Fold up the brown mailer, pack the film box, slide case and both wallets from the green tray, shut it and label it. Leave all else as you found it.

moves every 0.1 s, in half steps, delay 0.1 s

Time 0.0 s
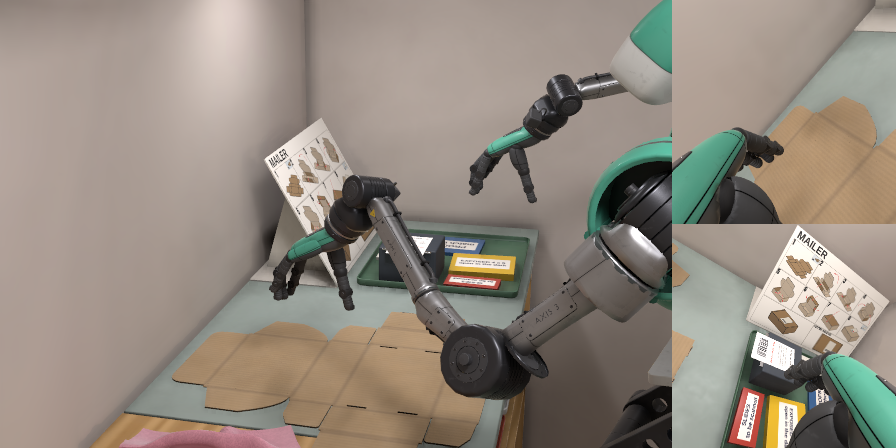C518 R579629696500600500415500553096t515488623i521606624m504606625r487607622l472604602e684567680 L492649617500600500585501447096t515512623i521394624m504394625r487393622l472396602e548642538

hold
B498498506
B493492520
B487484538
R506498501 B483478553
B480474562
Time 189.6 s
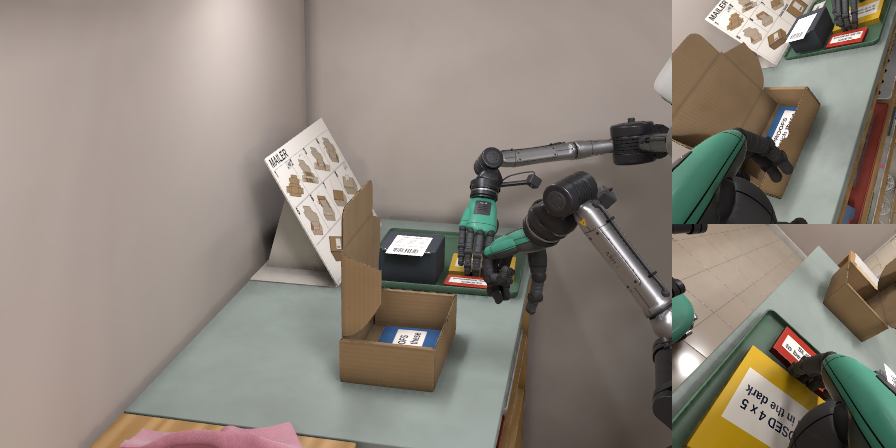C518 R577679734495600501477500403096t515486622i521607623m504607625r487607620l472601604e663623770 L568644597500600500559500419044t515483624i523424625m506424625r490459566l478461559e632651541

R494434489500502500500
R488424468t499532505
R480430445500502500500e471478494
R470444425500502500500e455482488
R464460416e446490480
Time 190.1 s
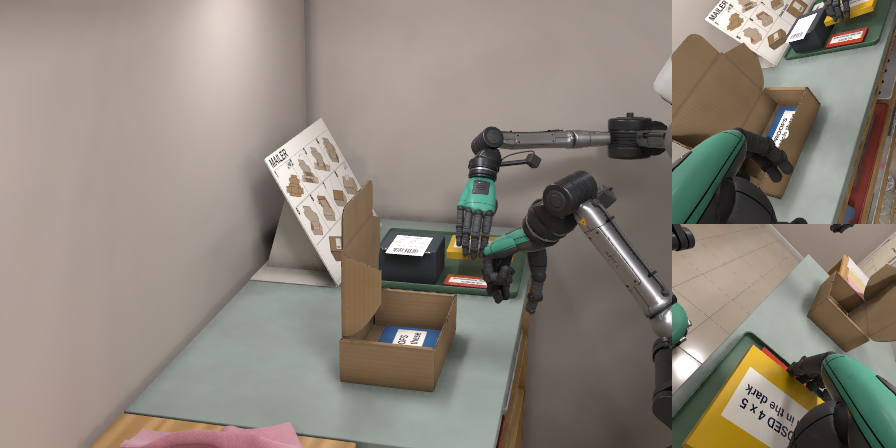C518 R574665728495600501476500403096t516486622i521607623m504607625r487607620l472601604e660620770 L568644597500600500559500419044t515483624i523424625m506424625r490459566l478461559e631651541

R461476407500502500500e439498473
R457482405t498532505e438498467
R459488403500502500500e437498463
R461490404500504500500
R466492402
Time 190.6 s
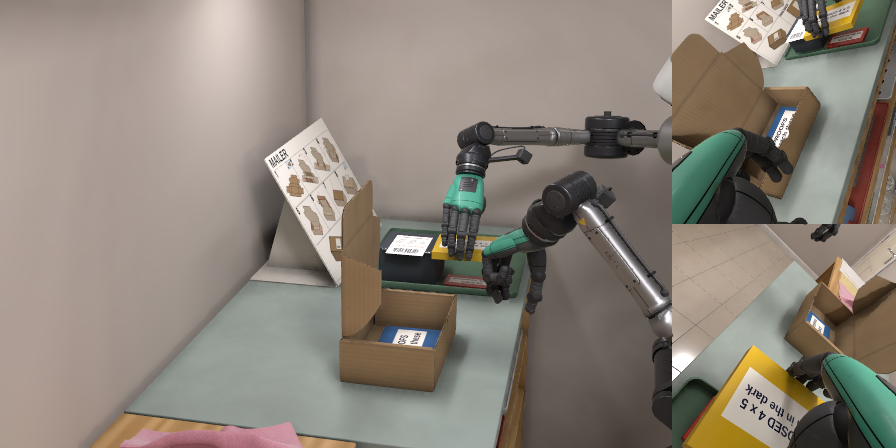C518 R564659705495600501474500403096t515486622i521607623m504607625r487607620l472601604e645618763 L568644597500600500559500419044t515483624i523424625m506424625r490459566l478461559e631651541

R470494401500504502500
R472496399500504502500
R472496399500504502500e449492448
R470496399500504502500t498532505i500482505m500488502r501497501e448488442
R473496405500504502500e454490443
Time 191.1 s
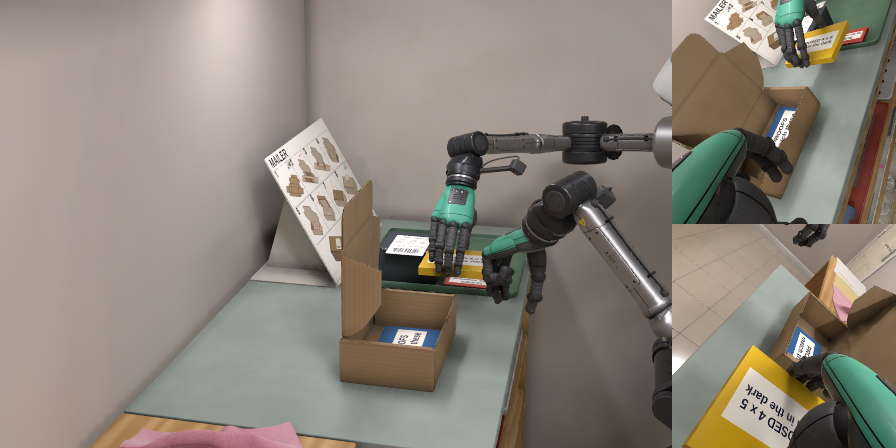C518 R555658677496600502470500404096t515486622i521607623m504607625r487607620l472601604e627617747 L568644597500600500559500419044t515483624i523424625m506424625r490459566l478461559e631651541

R484498439
R493498477r500503499
hold
hold
Rt501530505r500497501
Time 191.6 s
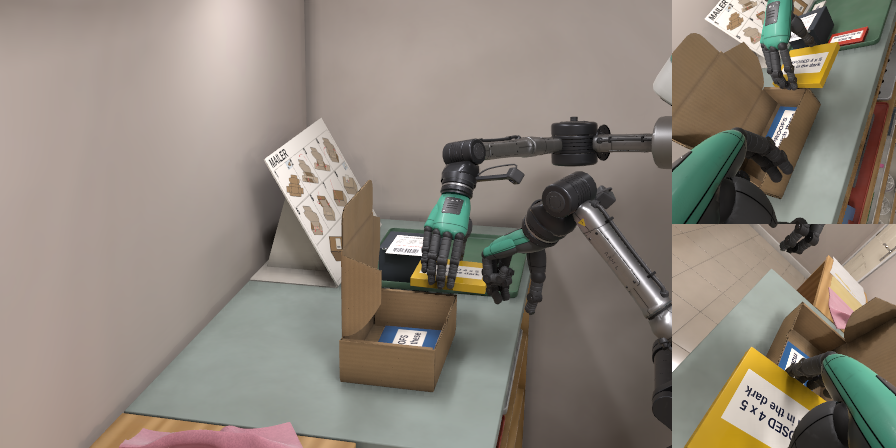C518 R552657666495600502469500405096t513486622i522608623m504607626r488610620l472601604e623617742 L568644597500600500559500419044t515483624i523424625m506424625r490459566l478461559e631651541

hold
B502504501
B506515503
B512530506
B517543508
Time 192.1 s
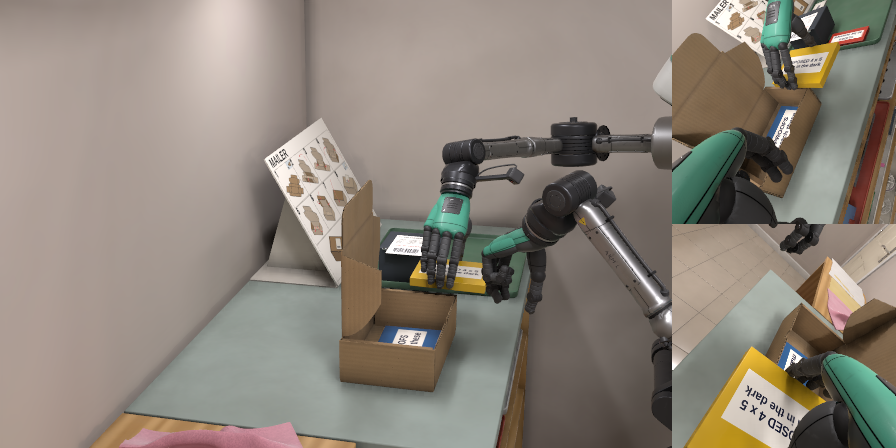C518 R551657665495600501469499405096t514486622i522608623m504607626r488609620l472601604e622617740 L567643596500600500559500419044t515483624i523424625m506424625r490459566l478461559e630651539

B520548509
Rt502530505i499480504m500487501 B519545509
B514534507
B508519504
hold
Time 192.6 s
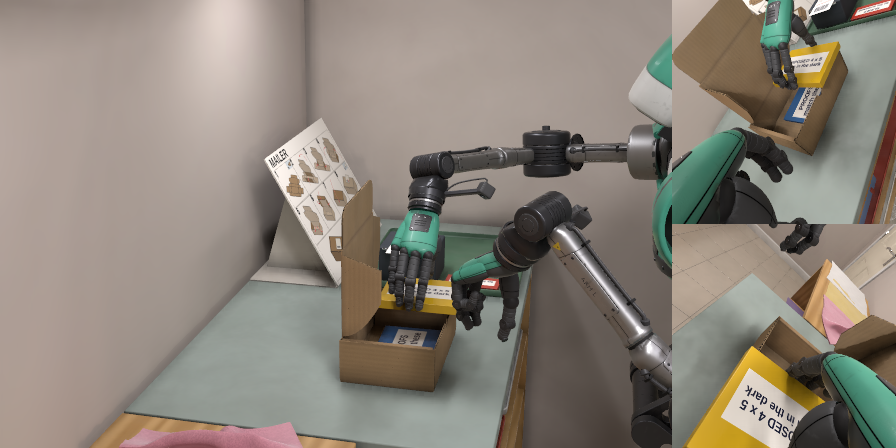C518 R535658642495600502472501404096t515486622i521607623m504607625r488608620l472601604e604617720 L553645573500600501561500421044t515483624i523424625m506424625r490459566l478461559e619651520

hold
hold
hold
hold
hold
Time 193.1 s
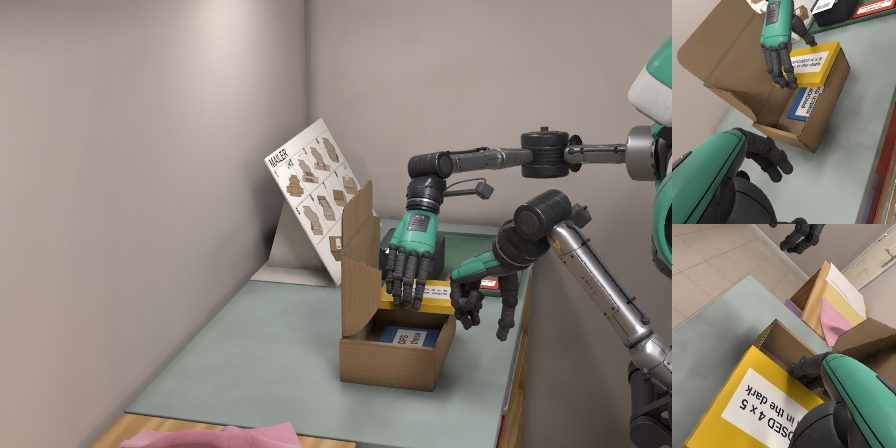C518 R535657641495600501472500404096t515485622i521607623m504606625r488608620l472601604e603617719 L553644573500600500562500421044t515483624i523424625m506424625r490459566l478461559e618651518

hold
R477504489
R455512475498502498500
R459524476
R477532489
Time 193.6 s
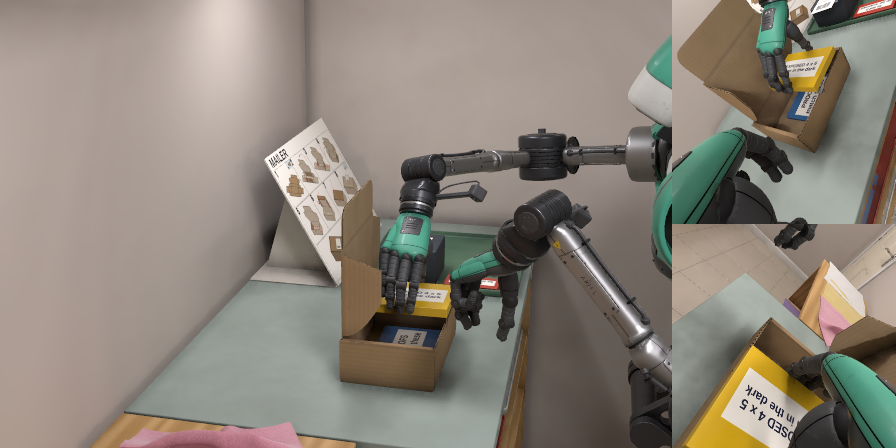C518 R530659639496600501472500404096t515485622i521607623m504606625r488608620l472601604e601617714 L553644573500600500562500421044t515483624i523424625m506424625r490459566l478461559e618651518

R492544499500500500500
R500552502
R502558500
R500554498
R500540498
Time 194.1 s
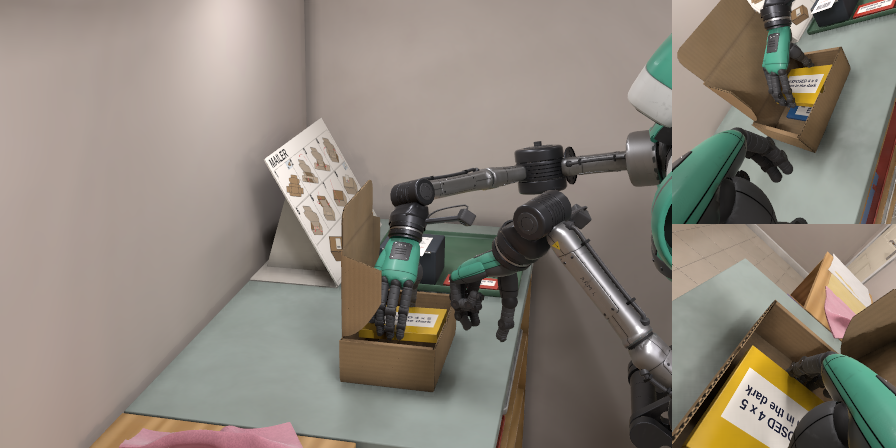C518 R527670637497600501472500404096t515485622i521607623m504606625r488608620l472601604e600623711 L553644572500600500562500421044t515483624i523424625m506424625r490459566l478461559e618651518

R500524500e500504498
R500514500
R502512500
R502508500t499530505
hold
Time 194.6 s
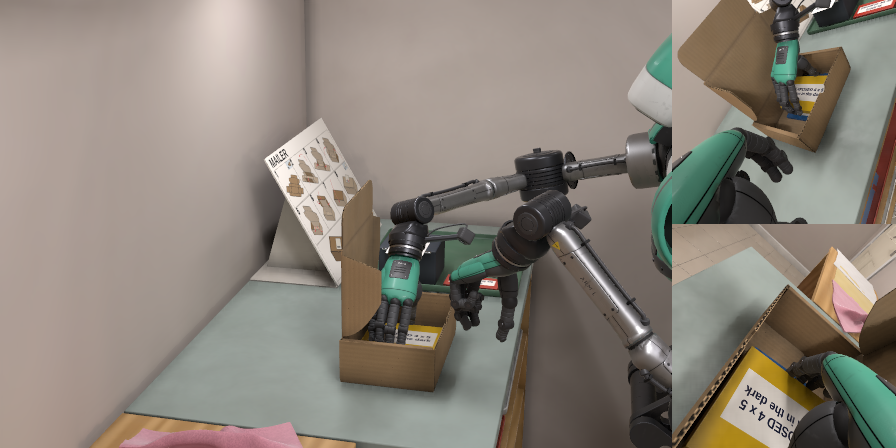C518 R527677637496600501472500404096t515485622i521607623m504606625r488608620l472601604e600625710 L553644572500600500562500421044t515483624i523424625m506424625r490459566l478461559e618651518

hold
R500502502t500515504i500491503m500494501
R500500502t501500500i500501500m500500501r500501500
Rt500499500m500501500r500501499l500501500
R500498500t500499499i500501499m500501499r500502499l500502499
R500490500t500499499i500501499m500502498r500503498l500502499
R502476500t500498498i500502498m500503498r500503498l500503498
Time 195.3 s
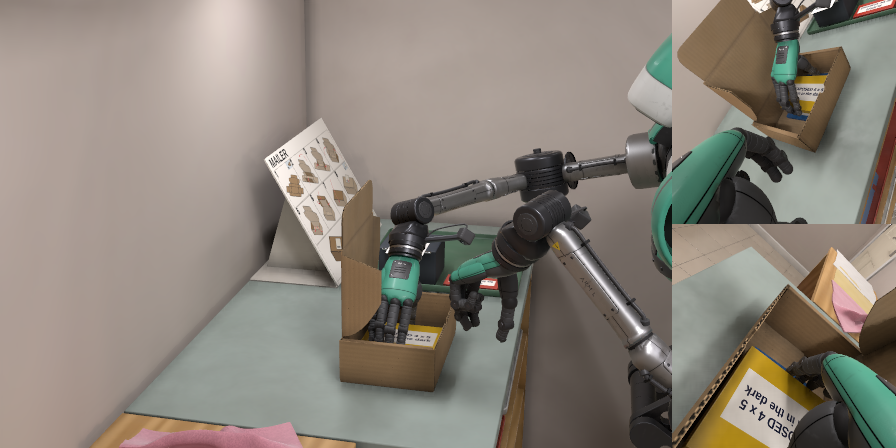C518 R527677637497600501472500404096t515482621i521609623m504608625r488609620l472602604e600625710 L553644572500600500562500421044t515483624i523424625m506424625r490459566l478461559e618651518

R502460500t500494496i500506496m500507496r500507496l500508494
R504448501t500496497i500505497r500505498
R504444499l500508494
R508440501t502500500m500501499l499506496
R522432513t502500500l499506496e506466527
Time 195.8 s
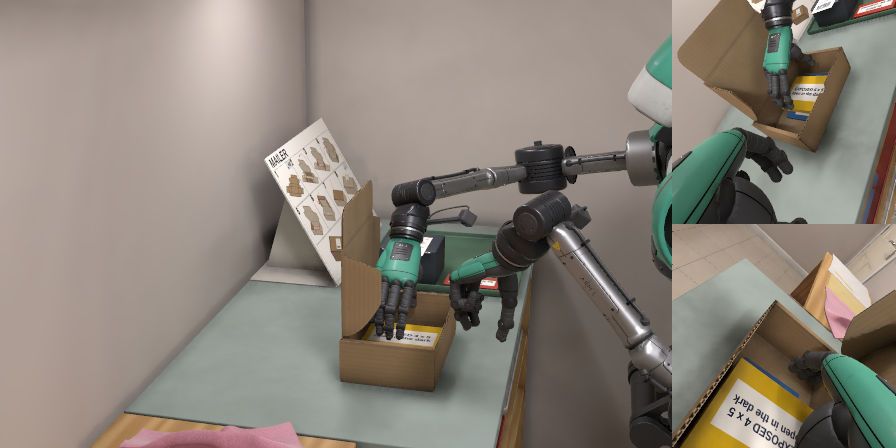C518 R528667637496600501472500404096t515478617i521614619m504615621r488616616l473608600e600621711 L553644572500600500562500421044t515483624i523424625m506424625r490459566l478461559e618651518

R537428525t501500500l499504497
R531450523t498500500
R515480510
hold
hold
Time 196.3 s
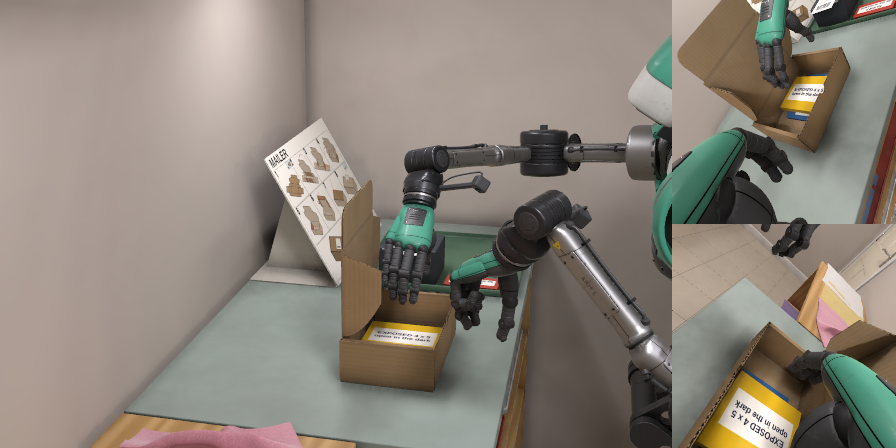C518 R534655641496600501472500404096t515478618i521615619m504615620r488616616l472613596e602616718 L553644572500600500562500421044t515483624i523424625m506424625r490459566l478461559e618651518

hold
hold
R517500537500514500500t500505503i500495503m500494503r500494504l500495504
R530500575500530498500t500511506i500490506m500489505r500488505l500490507
R538502600498540498500t500513506i500489506m500488505r500487504l500490507
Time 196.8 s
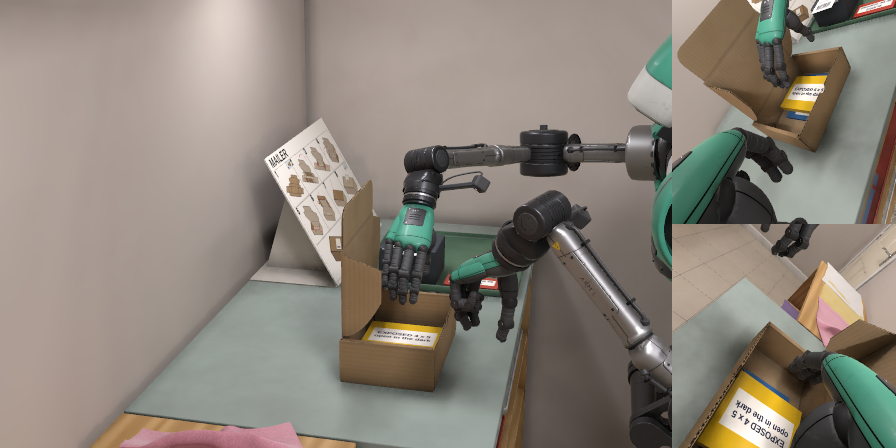C518 R534655643497600501469500405096t515479619i521614620m504614621r488615617l472612597e604616720 L553644572500600500562500421044t515483624i523424625m506424625r490459566l478461559e618651518

R538502600498540498500t500512503i500487503m500489502r500488502l501490506e573492581
R538502598498538498500t500511501i500489501m500489500r500490501l501492504e576490574
R537500596498538498500t500507500i500490500m500488500r500488500l501491504e578490564
R537504596499538496500t500501500m500495500r500495500l500497501e579494556
R534502598501538496500t500498500i500495500m500495500r500495500l500499501e582492550
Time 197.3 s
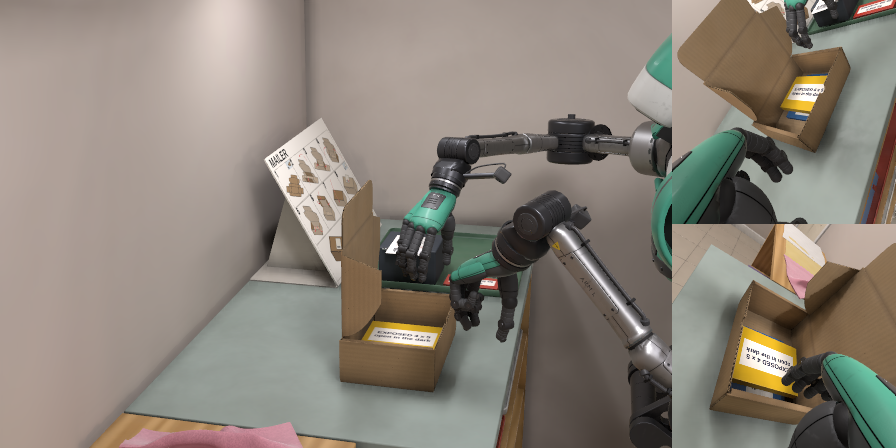C518 R545655670498600500436499423080t515498624i521593625m504593625r488593622l473594607e627614743 L553644572500600500562500421044t515483624i523424625m506424625r490459566l478461559e618651518

R528502601500538498500t500502500l500497501e577492541
R519500604500536498500t500506500i500498500e572492533
R511500605500536498500e565492525
R507498608500536498500t500501500i500499500
R504500610500538500500t500505500i500496500m500498500
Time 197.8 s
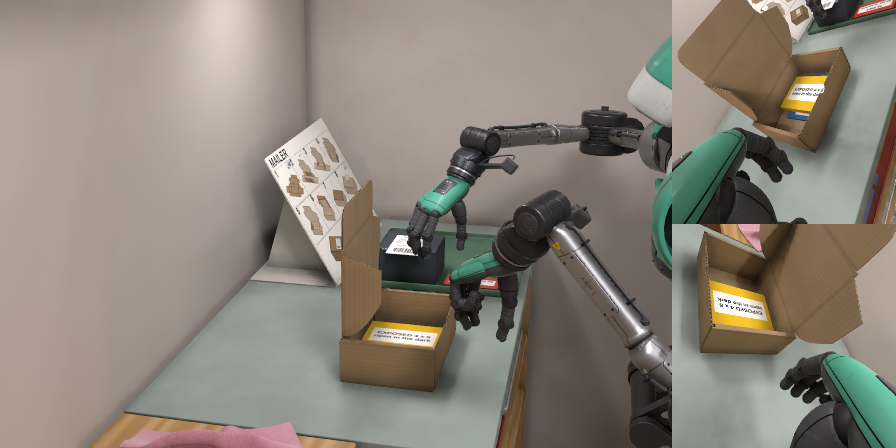C518 R550655694500600500416500446073t515502624i521590625m504590625r488590622l473591608e642613751 L553644572500600500562500421044t515483624i523424625m506424625r490459566l478461559e618651518

R502500609500538500500t500502500i500499500m500499500
R502500609502538500500i500501500
R502498609502536500500m500501500
R501500609502536500500
R493502606502534500500
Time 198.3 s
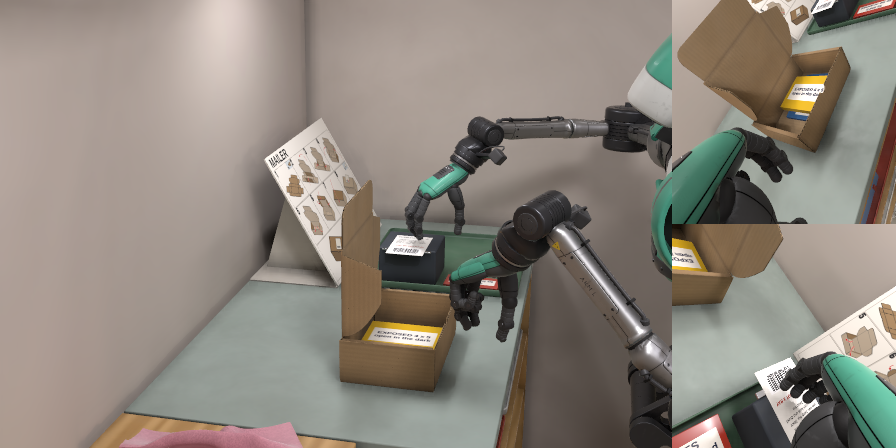C518 R551655722500600500403500476069t515504624i521589625m504589625r488590622l473591608e654612754 L553644572500600500562500421044t515483624i523424625m506424625r490459566l478461559e618651518

R481506604504532499500
R471508603504530499500e484498498
R465510602506530499500e474496496
R463510602506530501500
R463514600506528501500
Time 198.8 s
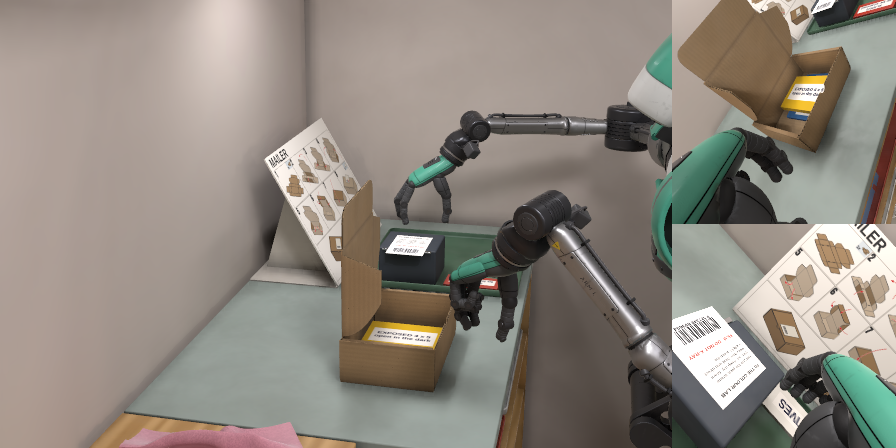C518 R545657751501600503400501507070t515504624i521589625m504589625r488590622l473591608e652611753 L553644572500600500562500421044t515483624i523424625m506424625r490459566l478461559e618651518

R462520594506526501500
R461548571504522501500
R465570547504516501500
R478558523502508500500
R491524509
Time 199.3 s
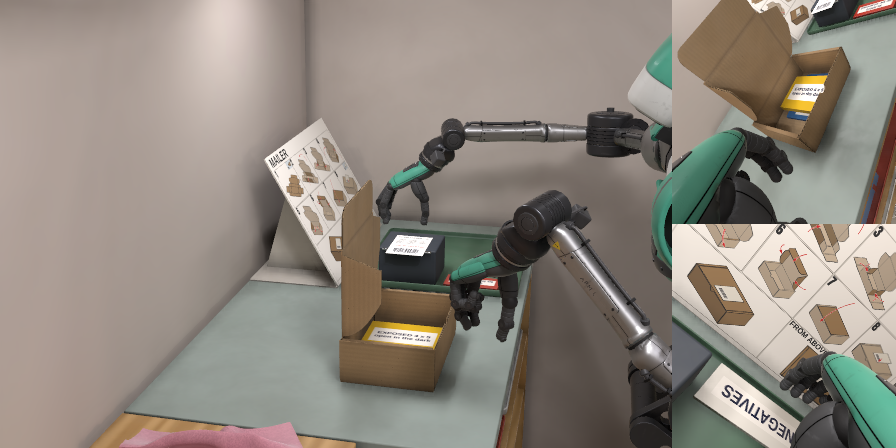C518 R537667769502600504403501525070t515504624i521589625m504589625r488590622l473591608e643615751 L553644572500600500562500421044t515483624i523424625m506424625r490459566l478461559e618651518

hold
hold
hold
hold
R498500498
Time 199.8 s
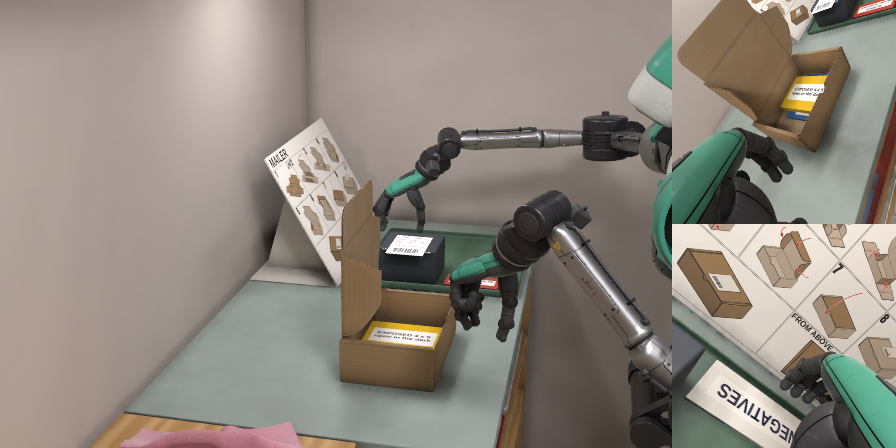C518 R535670771501600505403500526070t515504624i521589625m504589625r488590622l473591608e642616750 L553644572500600500562500421044t515483624i523424625m506424625r490459566l478461559e618651518

hold
hold
hold
R501522496498500502500
R501542494
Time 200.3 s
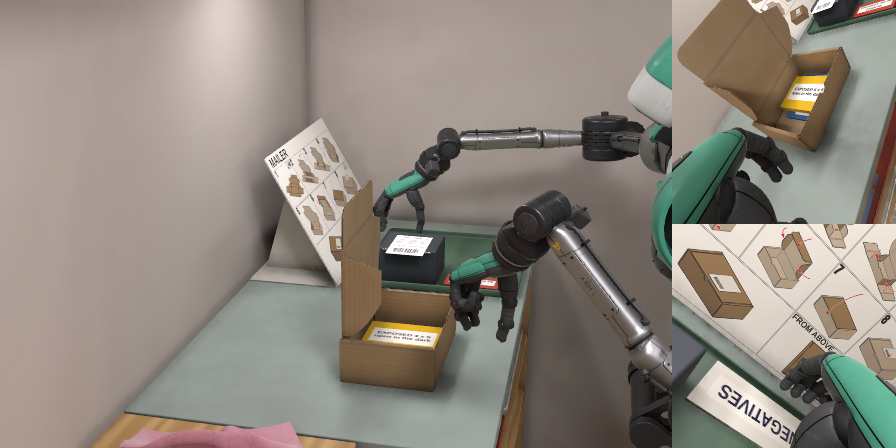C518 R535670770501600505403500526070t515504624i521589625m504589625r488590622l473591608e642616750 L553644572500600500562500421044t515483624i523424625m506424625r490459566l478461559e618651518

R501542496
R500524500
R500516500
R502516498
R502516500498500498500
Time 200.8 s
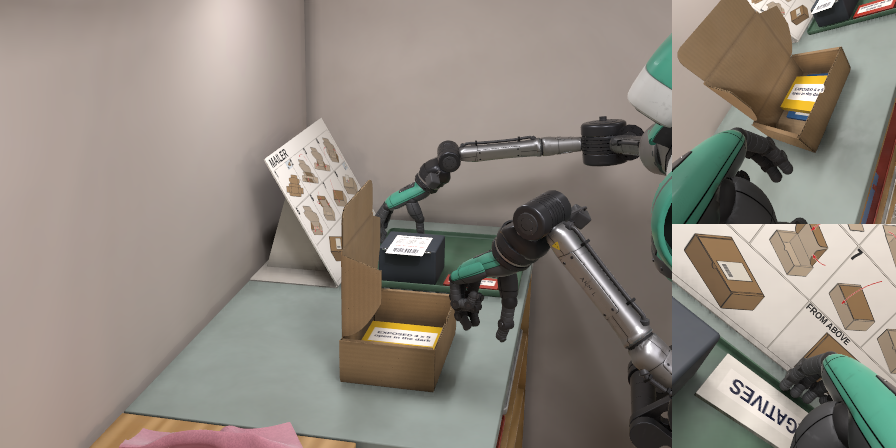C518 R535677769500600504403499526070t515504624i521589625m504589625r488590622l473591608e642618750 L553644572500600500562500421044t515483624i523424625m506424625r490459566l478461559e618651518

hold
hold
R502516500
Ri501501501
R506514499e498494500
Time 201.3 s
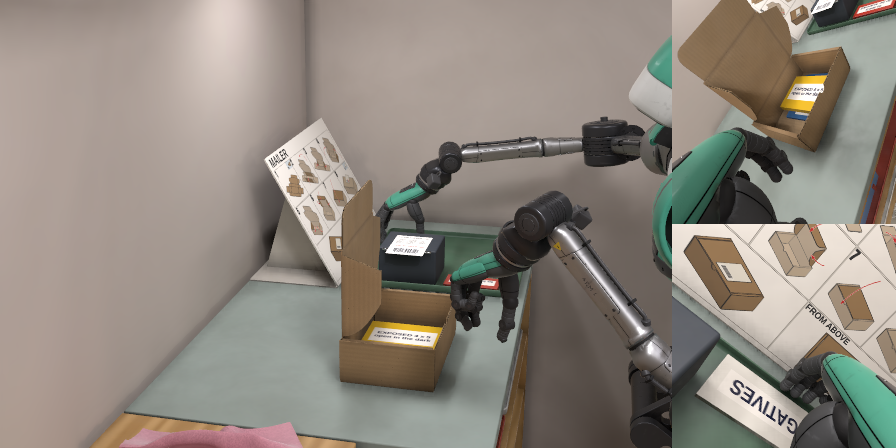C518 R535677769499600504403498526070t515504624i521589625m504589625r488590622l473591608e642619750 L553644572500600500562500421044t515483624i523424625m506424625r490459566l478461559e618651518

R508512497
R510514497
R510518497
R515518496
R517518494i501496500
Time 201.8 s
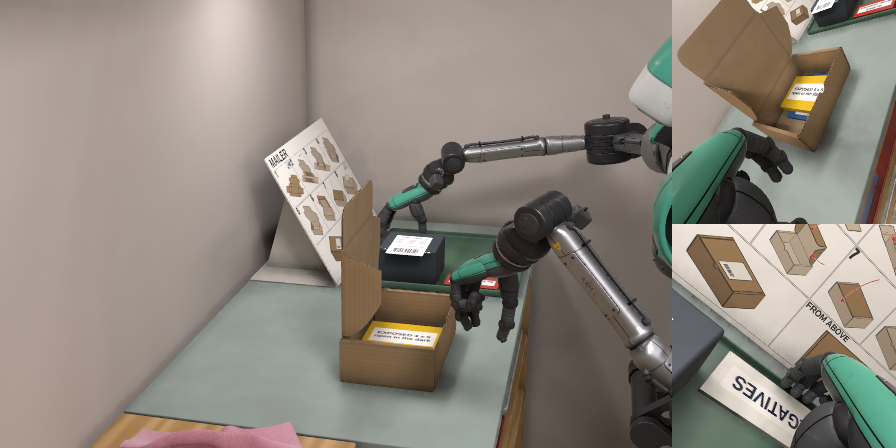C518 R536677769498600504404498526072t515504624i521594625m504589625r488590622l473591608e643617750 L553644572500600500562500421044t515483624i523424625m506424625r490459566l478461559e618651518

R519516495i501493501
R519514495i501489501
R519510495
R519510495i500494500
R514510498i500494500m500498501
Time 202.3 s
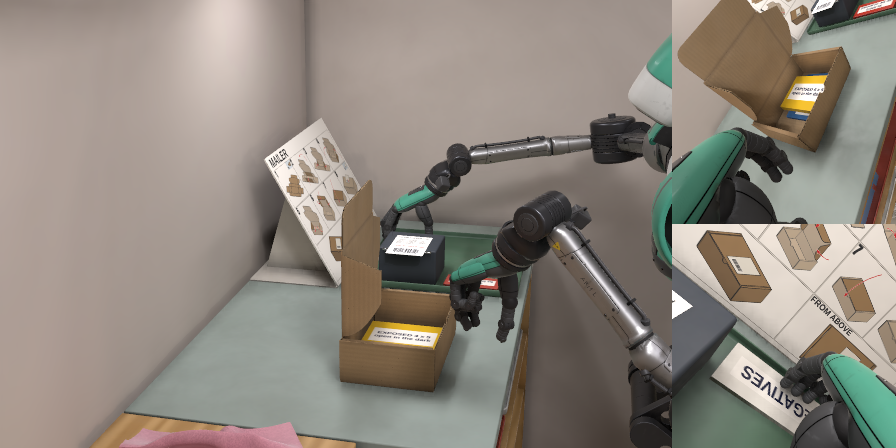C518 R540678768499600504403498526072t515504624i522591625m504591625r488590622l473591608e647617752 L553644572500600500562500421044t515483624i523424625m506424625r490459566l478461559e618651518

R508510499i499494500m500497501
hold
hold
R504486513501500504500t500505500i500493500m500494500r500495500l500492501
R502466527504500513500m500489500
R498458542506500525500t500505500i500494500m500494500r500495500l500494500
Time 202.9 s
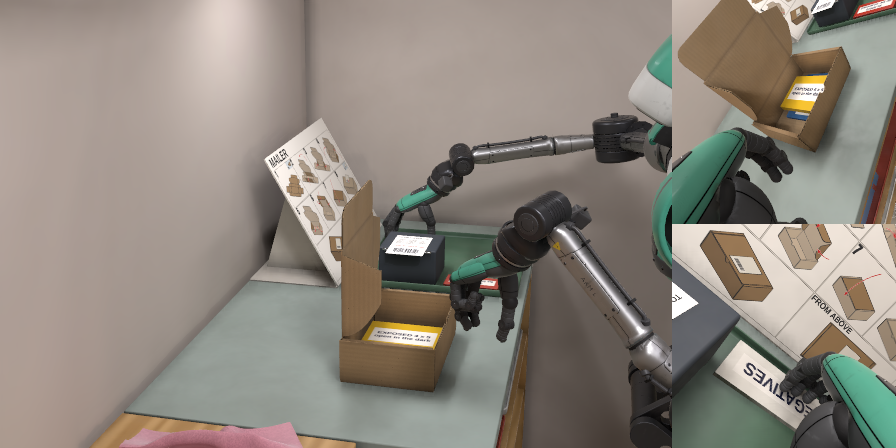C518 R541676769497600505404496526063t515507624i521583625m504587625r488587622l473586609e651616753 L553644572500600500562500421044t515483624i523424625m506424625r490459566l478461559e618651518

R495472550508500531500t500505500m500495500r500495500l500498500
R495484560509500536500t500505500m500497500r500495500l500499500
R493490566510500532500t499500500m500499500
R486502581505500521500t500507500i500496500m500498500
R481512590t500502500i500500501m500499500
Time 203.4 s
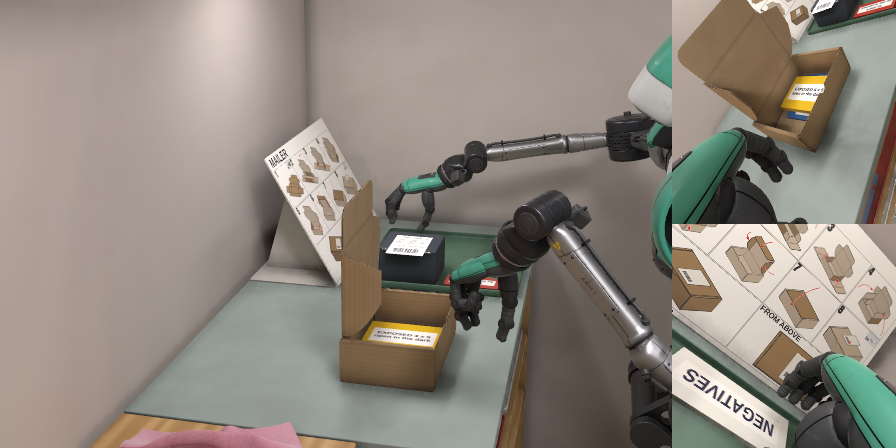C518 R539670782473596511408471525052t515512624i521579625m504580625r488580622l473582609e656617753 L553644572500600500562500421044t515483624i523424625m506424625r490459566l478461559e618651518

R487522565t500507500i500498500m500497500
R494524525t500499500i500502500m500500499
R500516502m500501500
R502506500m500501500
hold
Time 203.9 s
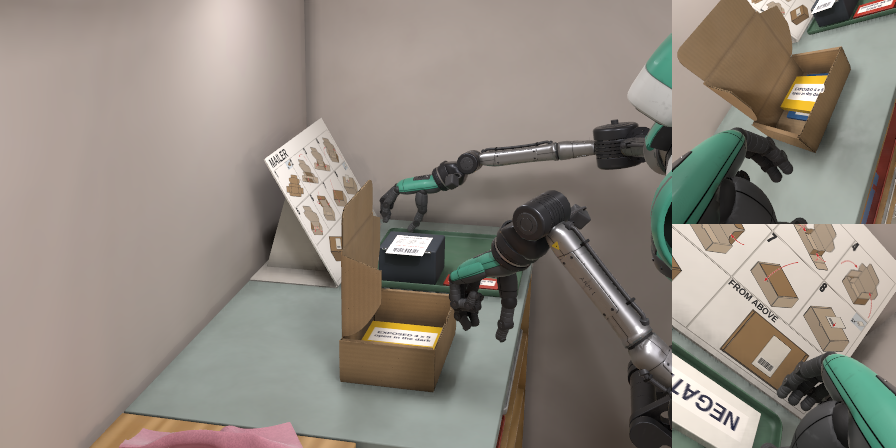C518 R536674794469594512409467525048t515516624i521578625m504579625r488580622l473582609e649620752 L553644572500600500562500421044t515483624i523424625m506424625r490459566l478461559e618651518

hold
R498504500
R498508498
R498512498
R498512498
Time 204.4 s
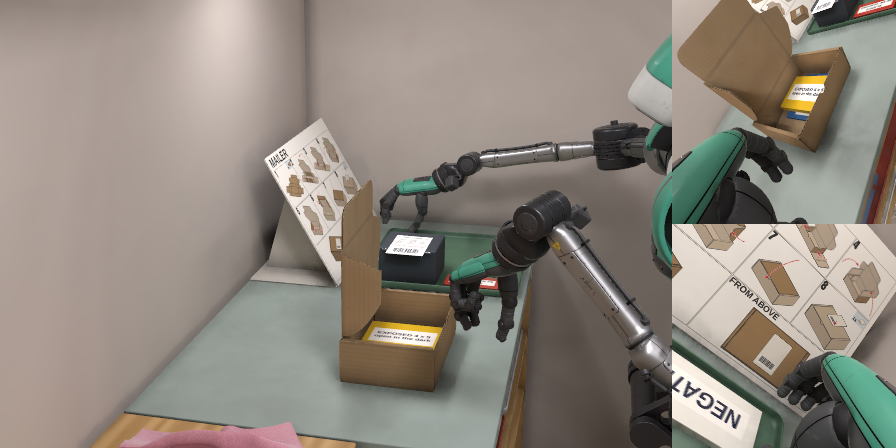C518 R536675795469594512409467525049t515515624i521579625m504579625r488580622l473582609e649621751 L553644572500600500562500421044t515483624i523424625m506424625r490459566l478461559e618651518

R497508495
R499504492
R502504486
R507504483t502499500e513486506
R511502479e519486507
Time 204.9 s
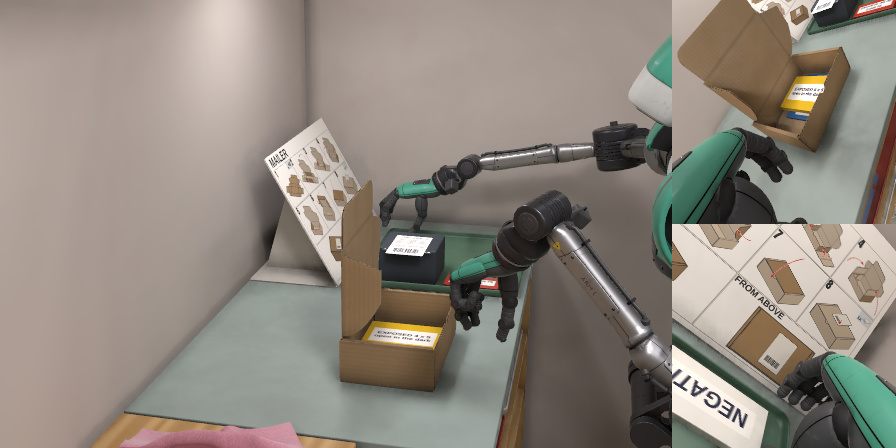C518 R536677793469594512409467525048t513516624i521579625m504579625r488580622l473582609e649621751 L553644572500600500562500421044t515483624i523424625m506424625r490459566l478461559e618651518

R513502480t503497500
R515502482t503496501
R516502486
R520502487t502495501
R520502487
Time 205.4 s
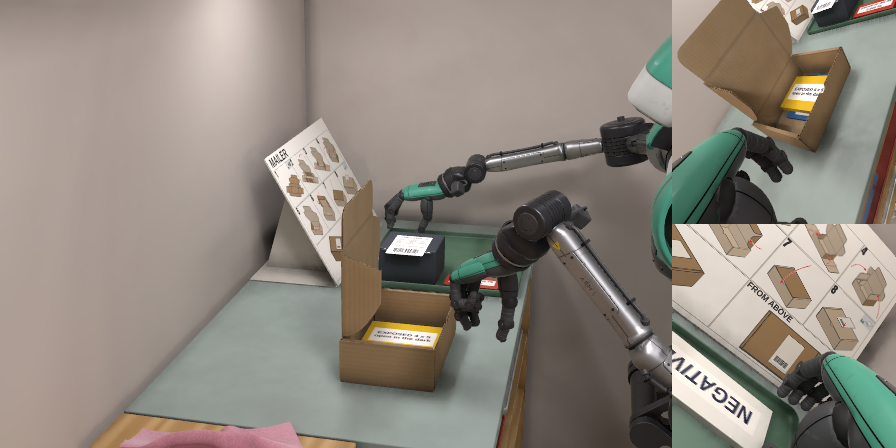C518 R539677789469594512409467525047t514517624i521579625m504579625r488580622l473582609e654619753 L553644572500600500562500421044t515483624i523424625m506424625r490459566l478461559e618651518

R517496494t503494500
R510486501t504494500
R503470496
R497458490
R497468490t499502500
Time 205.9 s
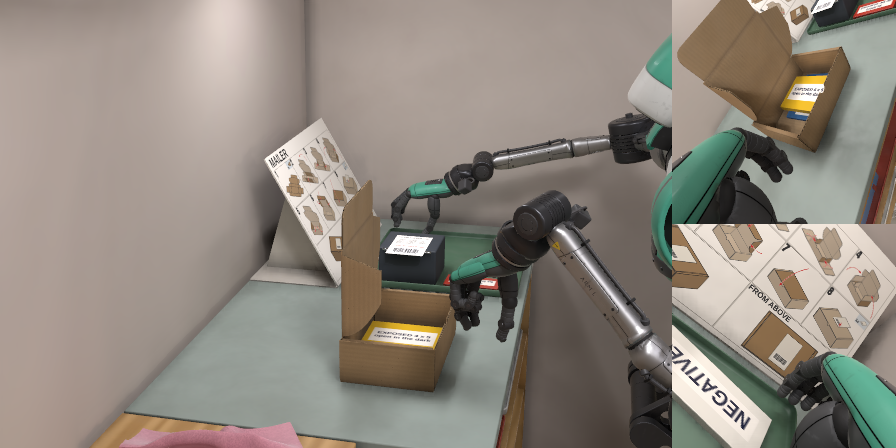C518 R542674788469594512409467524053t517511624i521579625m504579625r488580622l473582609e658617754 L553644572500600500562500421044t515483624i523424625m506424625r490459566l478461559e618651518

R501486496t498503500
Rt498503500
hold
R499500496500502498500t500498500i500504500m500503500r500503500l500503500
R490502472496508487500t500493500i500508500m500508500r500508500l500507500
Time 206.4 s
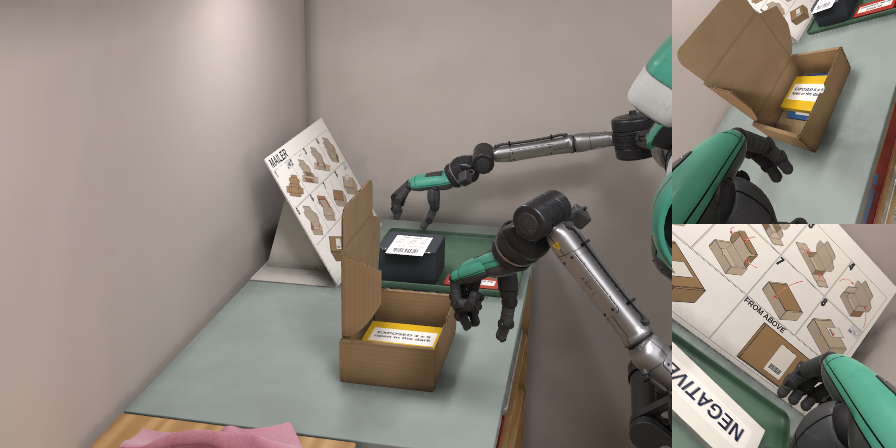C518 R542670786469594512409467525051t515513625i521579625m504580625r488580622l473582609e659616754 L553644572500600500562500421044t515483624i523424625m506424625r490459566l478461559e618651518

R481502447491516477500
R475502436488520470500
R477504436488522468500l500501500
R478512440490520470500e439496487
R481518449492516475500
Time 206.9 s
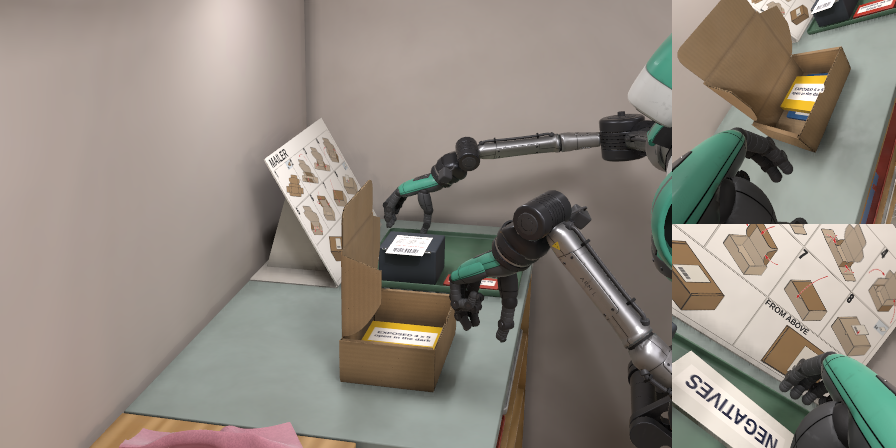C518 R539671775489599507408487538065t515507625i521587625m504587625r488588622l472590609e650616753 L553644572500600500562500421044t515483624i523424625m506424625r490459566l478461559e618651518

R488514468494508485500
hold
hold
R502498500500500500500
hold
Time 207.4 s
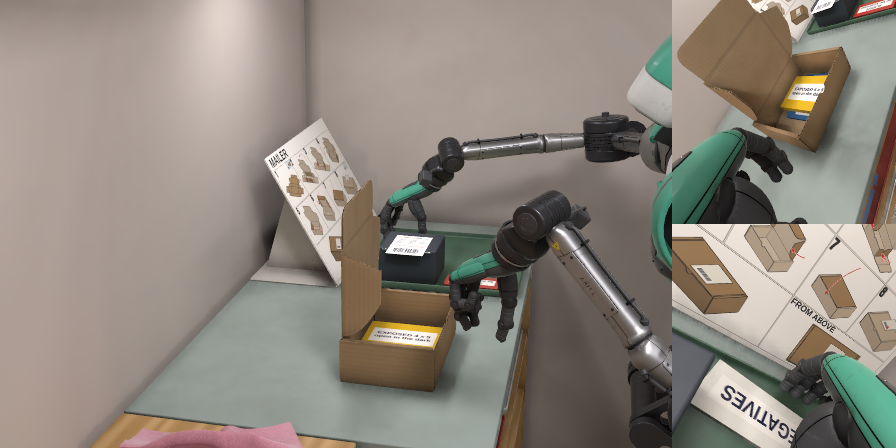C518 R537674767501600503411500545065t515507625i521587625m504587625r488588622l472590609e643616751 L553644572500600500562500421044t515483624i523424625m506424625r490459566l478461559e618651518

hold
R498508498
R496518497500502500500
R496522497
R498518500
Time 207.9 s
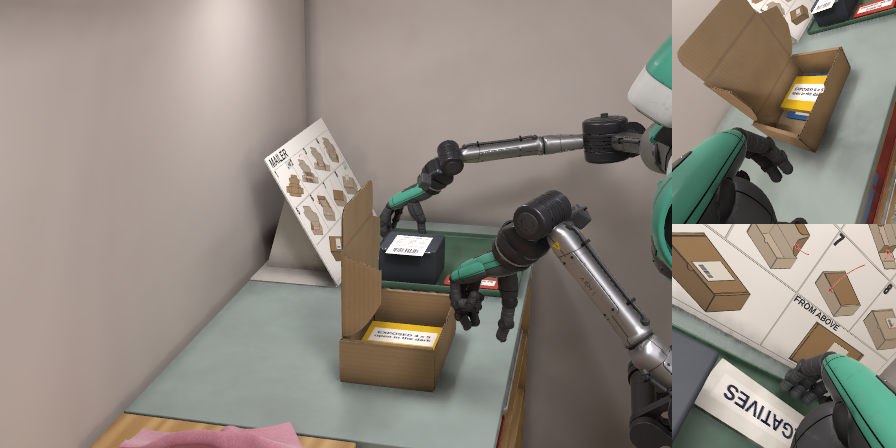C518 R537676767502600503411500546065t515507625i521587625m504587625r488588622l472590609e642617750 L553644572500600500562500421044t515483624i523424625m506424625r490459566l478461559e618651518

R500516500
R502516500
hold
hold
Rt500502500i500497500m500497500r500497500l500498500
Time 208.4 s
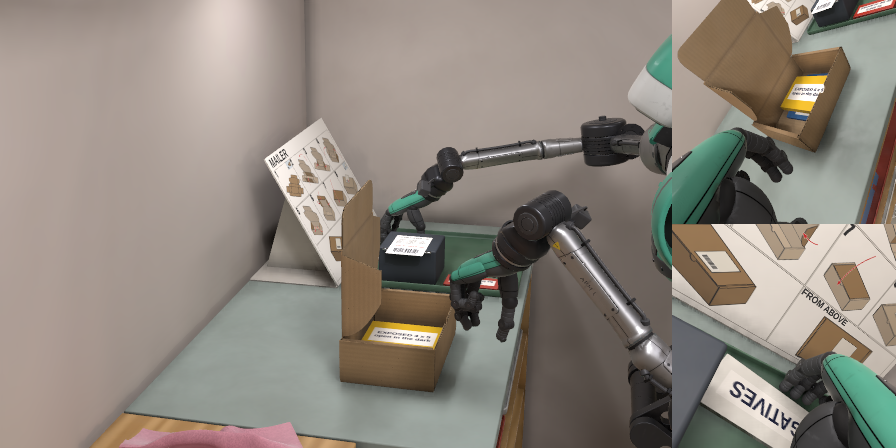C518 R536679767501600503411500546066t515507625i521587625m504587625r488588622l472590609e642618750 L553644572500600500562500421044t515483624i523424625m506424625r490459566l478461559e618651518

Rt500505500i500495500m500495500r500495500l500496500
R500500500m500495500r500495500l500496500
Rt500504500i500495500m500495500r500495500l500495500
Rt500504500i500495500m500495500r500495500l500495500
Rt500504500i500495500m500495500r500495500l500495500
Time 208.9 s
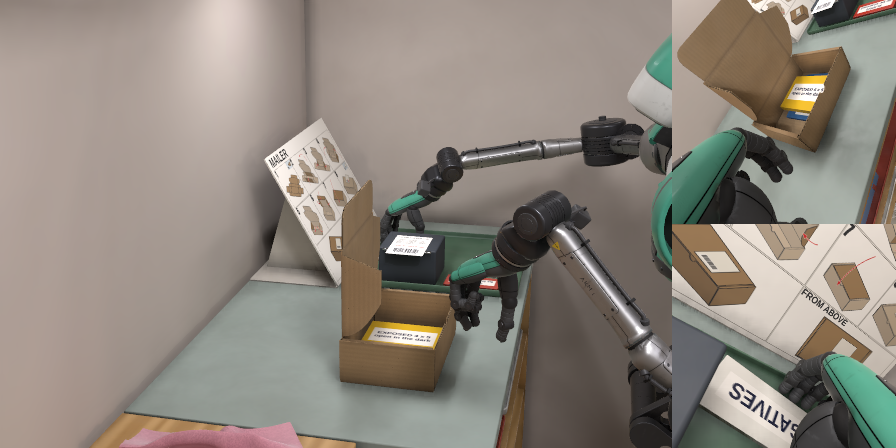C518 R536679767501600503411500546056t515511625i521584625m504581625r488581622l473583609e642618750 L553644572500600500562500421044t515483624i523424625m506424625r490459566l478461559e618651518

Rt500504500i500495500m500499500r500495500l500496500
R502504500502500502500t500499500i500495500r500495500l500495500
Ri500495500m500501500r500499500l500495500
R502506500502500502500t500501500i501500500m500499500l500499500
Rt500505500i500499500m500498500r500499500
